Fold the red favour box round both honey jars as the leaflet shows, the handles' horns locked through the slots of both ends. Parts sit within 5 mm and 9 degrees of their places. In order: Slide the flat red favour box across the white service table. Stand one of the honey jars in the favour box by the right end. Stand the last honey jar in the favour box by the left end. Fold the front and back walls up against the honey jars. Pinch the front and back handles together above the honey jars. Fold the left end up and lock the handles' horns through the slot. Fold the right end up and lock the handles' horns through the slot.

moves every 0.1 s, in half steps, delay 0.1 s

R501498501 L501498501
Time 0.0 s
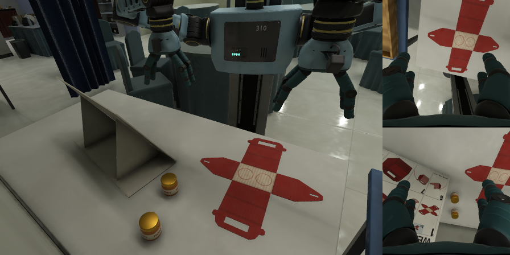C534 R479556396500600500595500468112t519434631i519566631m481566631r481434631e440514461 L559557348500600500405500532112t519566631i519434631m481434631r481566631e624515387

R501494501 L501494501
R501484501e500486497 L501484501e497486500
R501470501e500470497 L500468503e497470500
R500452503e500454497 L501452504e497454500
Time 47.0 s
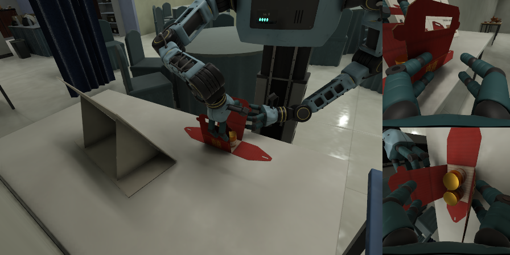C534 R522596394531585543451553431100t518441632i519557631m481557631r481443631e476543440 L539609423400502501501500600044t518530631i519470631m481470631r481530631e655565438

Li500499500
hold
R501498501r500499500
R504492504 L500498500i500499501
R506482510 L499498496
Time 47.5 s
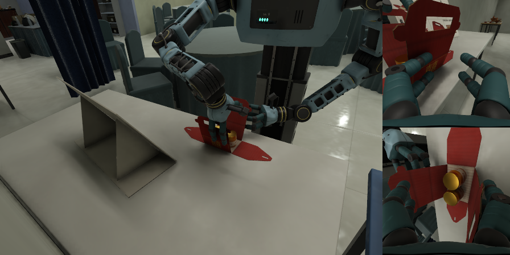C534 R522596394531585543451553431112t518434631i519566631m481566631r481434631e476543440 L539609423400502501501500600043t518530631i519470630m481470631r481530631e655565438

R512468519501500499500e487488506 L494498490
R517458525e480476507 L488496484
R520458528497500503500e475468508 L483496478
R518466527488500508500e474470513 L482494473
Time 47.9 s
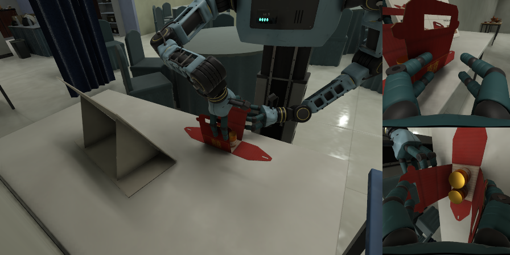C534 R524591396531585543451553431112t518434631i519567631m481566631r481434631e474541441 L538609421400502501501500600044t518530631i519470631m481470631r481530631e655566437

R516484521475500517500e476480518 L484496476i500499500
R510504515466500525500 L490496482
R506520510459500529500 L494496490
R504528507456500531500 L500498494
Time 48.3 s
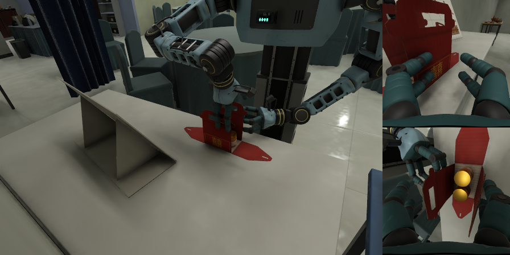C534 R526588400523592532447540425112t518434631i519567631m481566631r481434631e470537444 L535608417400502501501500600043t518530631i519470631m481470631r481530631e653568434

R503530503457500530500 L516500494
R503530500462500526500 L535500488
R501532499473500518500 L561500473499506493500i500501500
R501534499484500512500 L578496458497514484500i500501500
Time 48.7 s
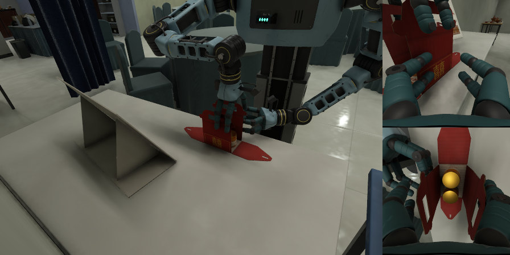C534 R526593400505600508442509419112t518434631i519567631m481566631r481434631e468538448 L537608415400502501501500600044t518530631i519470631m481470631r481530631e655567433

R500540500491500505500 L581490444492528470500i500499500
R500546500e508524512 L575482437490540458500i500499500e587434281
R500548500499500501500 L565478432487548450500e556402231
R500544500 L563482426486550445500e520378248
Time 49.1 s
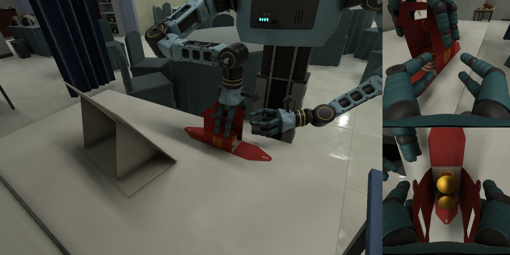C534 R526600399500600500442500419112t518434631i519567631m481566631r481434631e469540450 L550607407403518515516503599044t518530631i519470631m481470631r481530631e669561412

R501540501 L558496414486544448500e496388317
R498536504 L550510408486538454500
R500532506 L537524406488530465500
R500528506 L526536402489526475500
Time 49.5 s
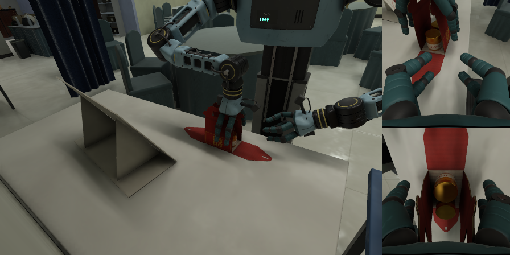C534 R526608399500600500442500418112t518434631i519567631m481566631r481434631e470543450 L560606394420547537542501591044t518530631i519470631m481470631r481530631e671543376

L517542405491522484500
R499508501 L514540413494518487500
R499484501i500499500 L508530434494514490500
R500462503499500499500 L507520456
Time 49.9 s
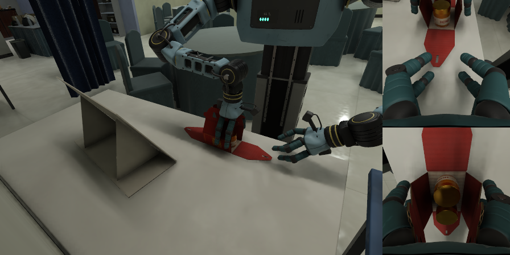C534 R526611399500600500442500419112t518434631i519567631m481566631r481434631e471544451 L564613377432558544555500584044t518530631i519470631m481470631r481530631e665544372

R498446504495500494500 L503510479496504496500
R498444504491500487500
R497450505483500475500
R493460507475500463500
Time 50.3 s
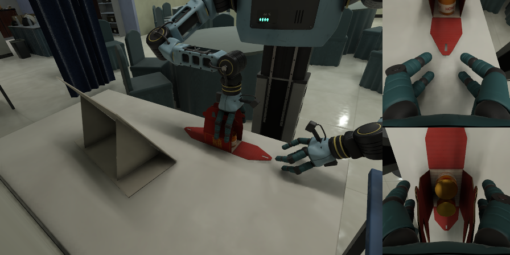C534 R526603399503600497442500419112t518434631i519565631m481566631r481434631e468542453 L565616371436561546558500581044t518530631i519470631m481470631r481530631e663545370

R491466508467500454500
R490470509463500450500
R491474508465498451500
R493478507470498457500
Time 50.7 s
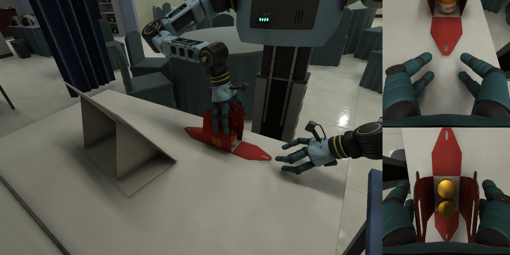C534 R525597400527594481442500419112t518434631i519565631m481566631r481434631e462538469 L565616371436561546558500582044t518530631i519470631m481470631r481530631e663545370

R494486505478500469500
R497492503486502481500
R499496501
hold
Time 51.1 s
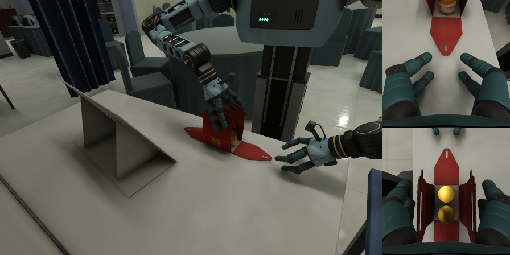C534 R524593400545583468442500419112t518434631i519565631m481566631r481434631e460534482 L565616371436562546558500582044t518530631i519470631m481470631r481530631e663545370

hold
hold
Rt500506500i500494500m500494500r500506500 Lt500496501i500505500m500505501r500495500
Rt500513500i500488500m500488500r500512500
R503498503t500512500i500488500m500488500r500512500 L501500499500502500500t500495500i500505500m500505500r500495500
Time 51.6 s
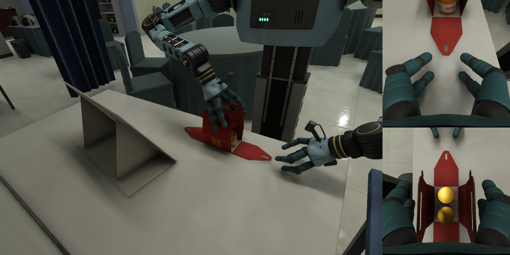C534 R524593400546582467442500419112t518436631i519564631m481565631r481435631e460534483 L565616371436562546558500582043t518529631i519470631m481471631r481529631e663545370

Rt500512500i500489500m500489500r500511500 Lt500494500i500505500m500506500r500494500
R503498503500502500500t500512500i500489500m500489500r500511500 Lt500494500i500505500m500506500r500494500
R501498501t500512500i500489500m500489500r500511500 L500498500t500495500i500505500m500506500r500494500
Rt500512500i500489500m500489500r500511500 L500498500500502500500t500495500i500505500m500506500r500494500
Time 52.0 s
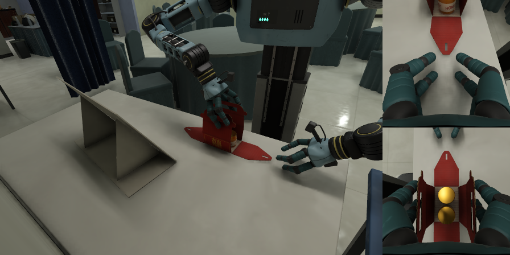C534 R525593400546582466442500419081t518452631i519550631m481551631r481449631e460534483 L565616371436562546559500581029t518522631i519477631m481478631r481523631e663545370

Rt500512500i500489500m500489500r500511500 Lt500495500i500505500m500506500r500494500
Rt500512500i500489500m500489500r500511500 Lt500495500i500505500m500506500r500494500
R501500501t500512500i500489500m500489500r500511500 Lt500495500i500505500m500506500r500494500
Rt500512500i500488500m500488500r500512500 Lt500495500i500505500m500506500r500494500
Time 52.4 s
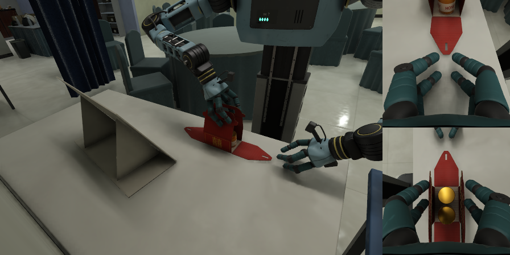C534 R525593400546582466441500419053t518468631i519537632m481539631r481461631e460534483 L565616371437562547559500581017t518516631i519482631m481485631r481516631e662545370

Rt500512500i500488500m500488500r500512500 Lt500495500i500505500m500506500r500494500
Rt500506500i500487500m500488500r500513500 Lt500495500i500505500m500506500r500494500
R501500501t500506500i500488500m500487500r500513500 Lt500495500i500505500m500506500r500494500
Ri500494500m500495500r500502500 Lt500494500i500505500r500495500
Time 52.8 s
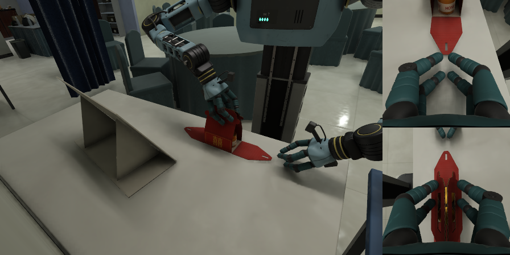C534 R525593400546582466441500419025t518481631i519523632m481526632r481474632e460534483 L565616371437562547559500581005t518510631i519488631m481492631r481509631e662545370

Rt500506498i500491497m500490497r500510497 Lt500496500i500505500
R500500503t500516492i500475487m500474487r500527487 Li500505500r500497499
Rt500520490i500470483m500468483r500533483 Lt500492496i500511495m500513494r500487494
Rt500513493i500480488m500479489r500521489 Lt500496498i500504498m500506497r500494497
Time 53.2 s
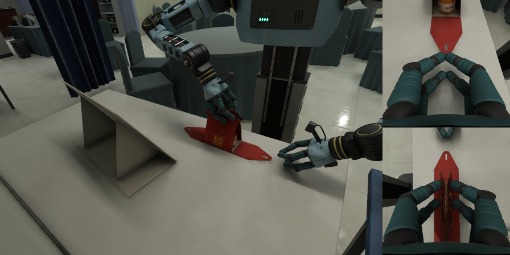C534 R525593400546582466441500419005t518489629i519511629m481515629r481486629e460534483 L565616371437562547559500581000t518506632i519492632m481493632r481507632e662545370

Rt500509497i500487494m500492497r500508497
R501498501t500504500i500494498m500499501r500501501 Li500505498m500506497r500494497
Rt500503500i500496499m500501502r500499502
Rt500501500i500498500m500503502r500496502
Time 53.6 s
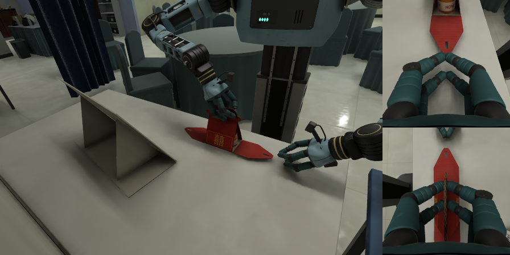C534 R525593400546582466441500419000t518492628i519507627m481508627r481492627e460534483 L565616371437562547559500581000t518505631i519492632m481494632r481506632e662545370

Rt500499500i500500501m500505502r500495502
Rt500499501i500501501m500506502r500494502
Rt500499501i500502501m500506502r500497501 Lm500506497
Ri500501500 Li500505497
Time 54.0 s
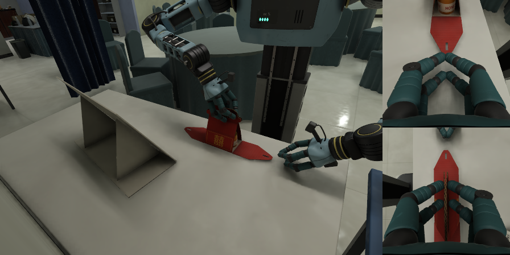C534 R525593400546582466441500419004t518489630i519510630m481513630r481487630e460534483 L565616371437562547559500581000t518505631i519492631m481494632r481506632e662545370

Rt500502500i500499500m500500501r500501500
Rt500501500i500499500m500498500 Lr500495497
Rm500498500r500499500 Lt500498498m500505497
Rt500504498i500494497m500494497r500505498 Li500504498
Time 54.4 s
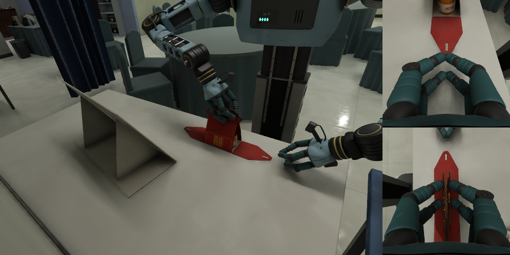C534 R525593400546582466441500419007t518489631i519512631m481516631r481486630e460534483 L565616371437562547559500581000t518504631i519492631m481494631r481506631e662545370

Rt500507497i500489495m500489496r500510496
Rt500508497i500489495m500489496r500511496
R500498500t500507497i500490496
R500498500t500507497i500491496
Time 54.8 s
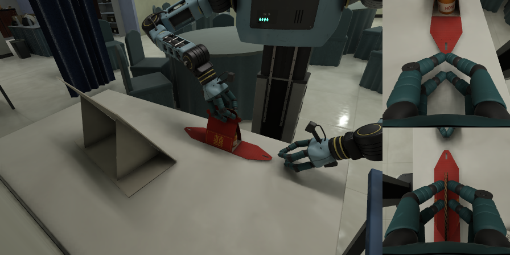C534 R525593400546582466441500419000t518492629i519508629m481509629r481492628e460534483 L565616371437562547559500581000t518505630i519492630m481494631r481506631e662545370

Rt500506498 Lm500505498r500496498
R500494503
R500488503 Lm500504498
R500470503
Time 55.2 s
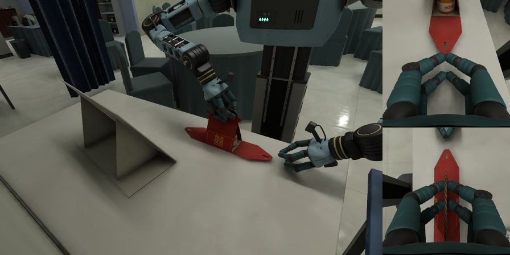C534 R525593400546582466441500419000t518493629i519507629m481509629r481493628e460534483 L565616371437562547559500581000t518505630i519492630m481494631r481506631e662545370

R501448501
R501430501 L496498504
R501424501 L490498509
R501434501t500507497i500490496m500495498r500506498e490474495 L479498519t500498499
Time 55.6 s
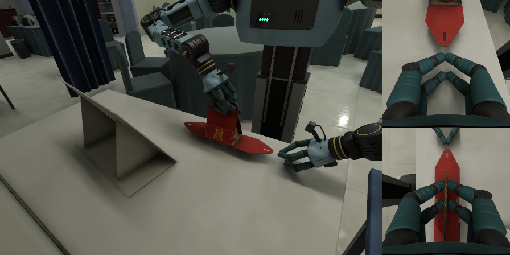C534 R525584400546582466441500419000t518493629i519507629m481509629r481493628e459532483 L564616371437561547559500581000t518505630i519492630m481493631r481506631e662545370

R501456501t500508496i500488495m500493497r500507497 L466498528r500496498
R500484503t500509496i500486493m500491496r500509496 L460496533
R500510503i500485493m500490496r500510496 L460492530
R501528501 L469488525
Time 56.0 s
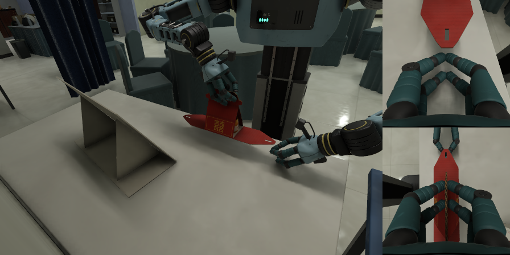C534 R524578400546582466441500419000t518493629i519507629m481508629r481493628e458529483 L559615375437562547559500581000t518505630i519492630m481494631r481506631e660548370

R501540501 L481484517
R501546501 L485482513
R501548501 L485480513t500495498i500507497m500508496r500492496
R500546503 L479482516t500491496i500513494m500514493r500486493
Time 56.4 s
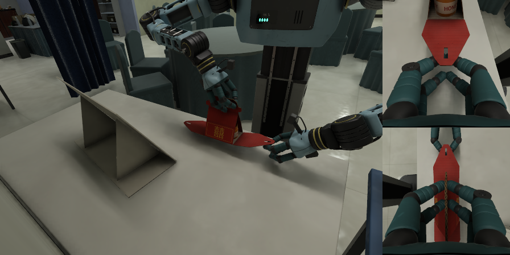C534 R525585400546582466441500419000t518493629i519507629m481508629r481494629e459531483 L555613378437562547559500581000t518505630i519492630m481494631r481506631e658549369

R500544503 L476484518t500494498i500508497m500509496r500491496
R500540503 L470484524i500508497
R501534501 L464482529m500510497r500491497
R503528503 L460480533
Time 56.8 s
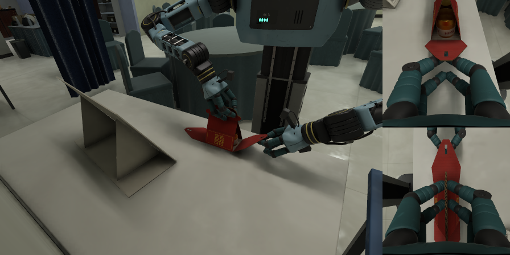C534 R524593400547582466441500419000t518493629i519507629m481508629r481494629e460534483 L550610381437562547559500581000t518504630i519492631m481494630r481506630e656549368

R500524503 L457478533i500509496m500510496r500490496
R500522503 L463482530e474508491
R499518501 L472488522t500494498i500510496m500511495r500488495
R499512501 L482494513t500492497i500512495m500514494r500486494
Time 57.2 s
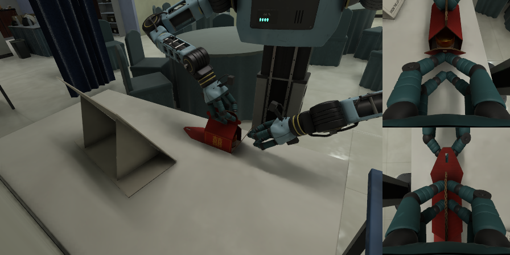C534 R525596400546582466441500419000t518493629i519507629m481508629r481494628e460535483 L543607387437562547559500581000t518504630i519492631m481494631r481506631e652551367

Lt500491496i500514494m500515493r500484493
Lt500490495i500516492m500517491r500482491
Lt500489494i500518491m500519490r500481490
Lt500488494i500520490m500521489r500479489
Lt500495498i500510496m500511495r500489495
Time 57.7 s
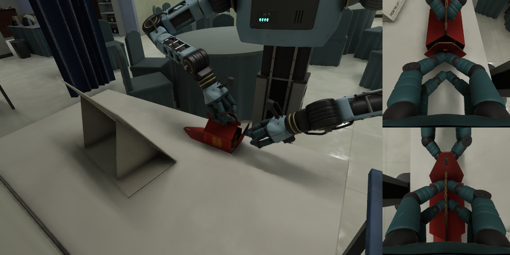C534 R525597400546582466441500419000t518493629i519507629m481508629r481494628e461536482 L542607388437561547559500581000t518504631i519493631m481494632r481506632e650552367

L499498501t500499499i500504498m500505497r500495497
L497498503r500495497
R499504501 L493498507i500504498m500505497r500495497
L487496509
L479496513500498500500i500504498
R499504501 L475494517t500498499r500495498
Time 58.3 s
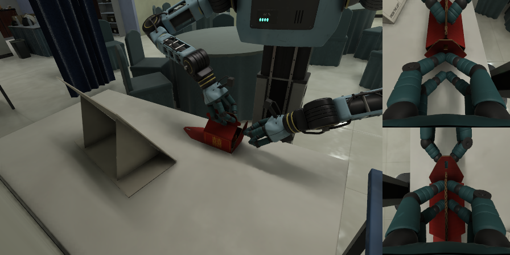C534 R525597400546582466441500419000t518493629i519507629m481508629r481494629e461536482 L540606389436561547559500581000t518505631i519492631m481494631r481506631e649552367

L476496518i500503498
L481496517m500505498
R500504503 L490496509
L500494503499500499500r500496498
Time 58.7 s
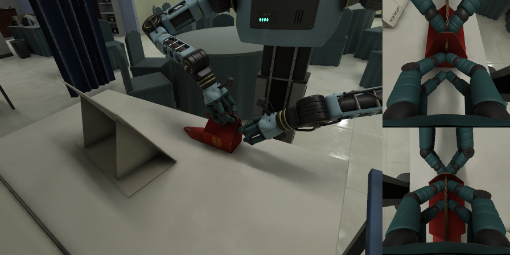C534 R524597400546582466441500419000t518493629i519507629m481508629r481494629e461536482 L536606391436562546559500581000t518505630i519492630m481494631r481506631e646554367

L515490492497500497500t500495498i500508497m500509496r500491496
L531486481495500494500t500491495i500515493m500516491r500484491
L538484474493500493500t500488494i500519491m500520489r500480489
L537486475493500493500
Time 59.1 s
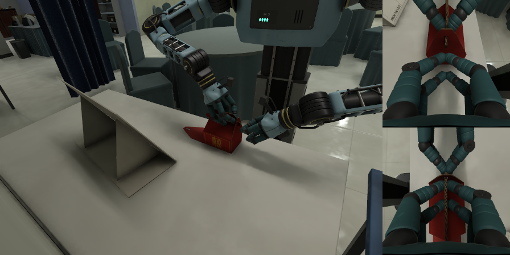C534 R524597400546582466441500419000t518493629i519507629m481508629r481494629e461536482 L539604389438564545558500581000t518504630i519493630m481495631r481505631e647553366

L527490482i500518491
Rt500509495i500485492m500491496r500510495 L515494490
Lt500488495m500520490r500480490
Lt500492497i500513494m500515493r500485493
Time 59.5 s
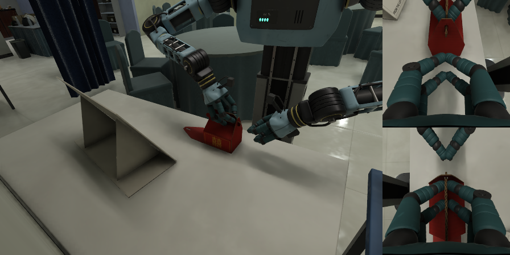C534 R524597400546582466441500419000t518493629i519507629m481508629r481494628e461536482 L543602386439566543558500581000t518504630i519493630m481495631r481505631e651549365

Lt500498500i500503499m500505498r500495498
Lt500499499m500504498r500496498
hold
Rt500509496i500486492m500492496r500509495 Li500503498
Rt500504499i500493497m500496499r500504498 L500490500499500499500t500500499i500502498m500503498r500498498
R498502504t500499500i500501500m500501500r500499500 L499478501499500496500t500506500i500496500m500496499r500505499
R491488511499500499500t500498500i500502500m500503500r500498500 L494454505498500494500t500512501i500490501m500489500r500511500
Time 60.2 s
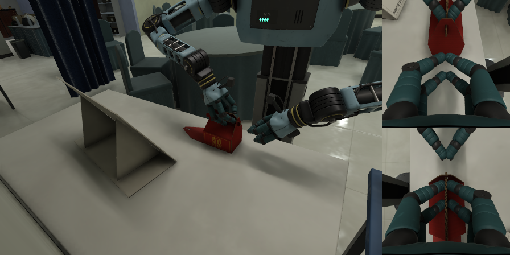C534 R524597400546582466441500419000t518493629i519507629m481508629r481493628e461536482 L544602386439567543558500581000t518505630i519492630m481494631r481506631e651549365

R479468519496500496500t500497499i500504500m500504500r500496500 L487432512496500493500t500512501i500490501m500487500r500512500
R454448535495500491500r500497500 L472418522492500491500m500491500
R429436555494500490500t500498500i500502500m500499500 L455420537491500490500t500503500m500496500r500504500
R404446572492500488500t500497501i500502501m500500501r500498501 L437436550491500490500i500499500e415508474
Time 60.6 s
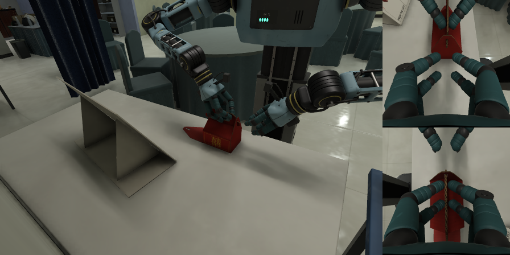C534 R521593402548581465441500419005t518490629i519511629m481512629r481490628e460531488 L541592387442570542558500581019t518518631i519483631m481482631r481517631e649547362

R387466584491500487500t500496502i500503501m500502502r500497502 L424458559494502490500
R378496589490500485500i500504501m500504501r500496502 L418486562494502490500t500499500r500499500
R376522589490500485500t500497501m500503501r500496502 L418512562492500488500i500501500m500501500
R379548586491500487500 L426534555491500490500
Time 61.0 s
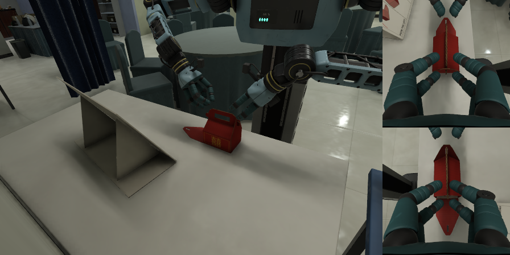C534 R500586418554574460441500419012t518486631i519514630m481514630r481487630e463511509 L527584397448577538559500581020t518518631i519482631m481482631r481518631e627551359

R386568582491500487500m500501501 L436552549492500491500r500499500
R401588572489498488500 L452554537493500493500
R420606560489498488500m500501500r500499500 L472548525
R445608543492500491500 L486530515497500497500
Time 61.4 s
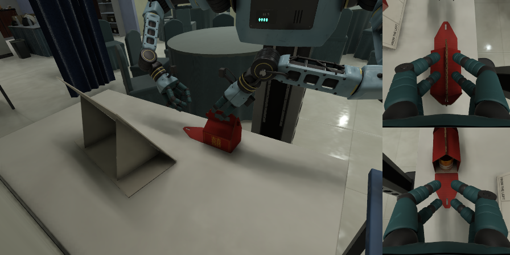C534 R482596430560567457441501419015t518484631i519515631m481515631r481485631e464510511 L517592405453581535559500581019t518517631i519483631m481482631r481517631e616554362

R467598526493500493500
R485572513 L501504501
R497542505
hold
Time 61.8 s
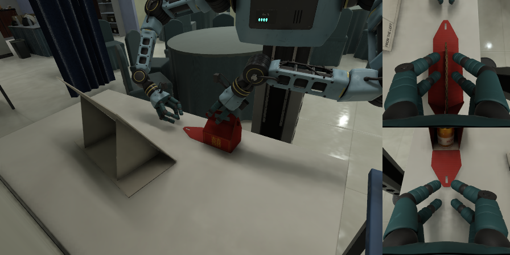C534 R474613436564561454441500419015t518484631i519515631m481516631r481484631e462521505 L515595407454582534559500581018t518517631i519483631m481483631r481517631e613555364

hold
R503500500
R503500500500500500500
hold
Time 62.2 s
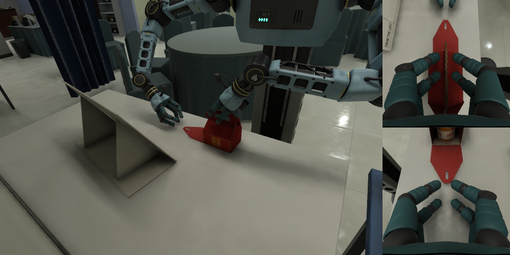C534 R474616436564562454441500419015t518484631i519515631m481516631r481484631e462522504 L515596407454582534559500581018t518517631i519483631m481483631r481517631e613555364

R503498500
hold
hold
R504496499 L504500499
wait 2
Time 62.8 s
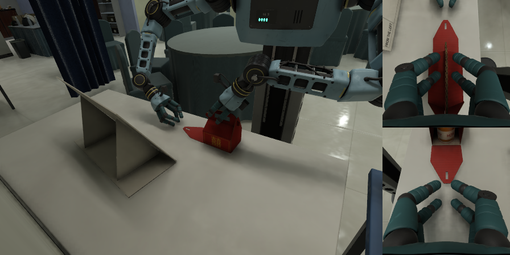C534 R474616436564562454441500419015t518484631i519515631m481516631r481484631e462522504 L515596406454582534559500581018t518517631i519483631m481483631r481517631e613555364

hold
Rt500501500r500501500 Lt500499500i500501500
Rt500505500i500496500m500496500r500505500 Lt500495500i500505500m500504500r500496500
Lt500495500
Rt500505500m500496500r500505500 Lt500495500i500505500m500504500r500496500
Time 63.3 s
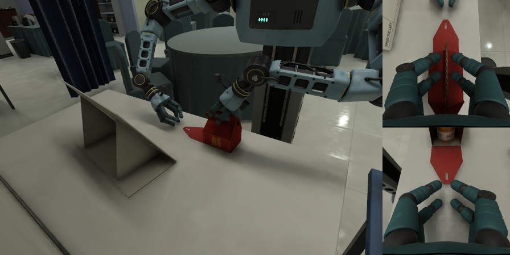C534 R474616436564562454441500419010t518487631i519514631m481514631r481486631e462522504 L515596406454582534559500581013t518515631i519485631m481484631r481516631e613555364

Rt500505500i500496500m500496500r500505500 Lt500495500i500505500m500504500r500496500
Rt500505500i500496500m500496500r500505500 Lt500495500i500505500m500504500r500496500
Rt500505500m500496500r500505500 Lt500495500i500505500m500504500r500496500
Ri500496500m500496500r500505500 Lt500495500i500505500m500504500r500496500
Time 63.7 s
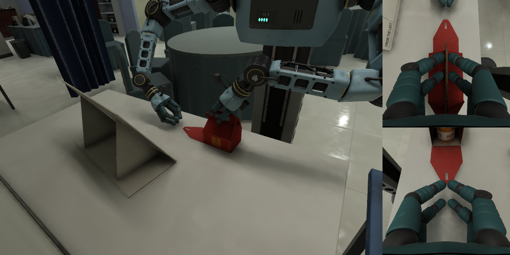C534 R474616436564562454441500419000t518493631i519509631m481510631r481492631e462522504 L515596406454582534559500581002t518509631i519491631m481489631r481511631e613555364

Ri500496500m500496500r500503500 Lt500500499i500501500m500504501r500496501
Ri500496500m500496500 Lt500500499m500505500r500496500
Rt500504498i500496498m500496498r500505497 Lt500497499i500503499m500501500r500499500
Rt500505498i500495498m500495498r500507497 Lt500491497i500512495m500509496r500492496
Lt500486494i500519490m500517491r500483491
Ri500495498m500495498 Lt500483492i500524487m500522487r500479488
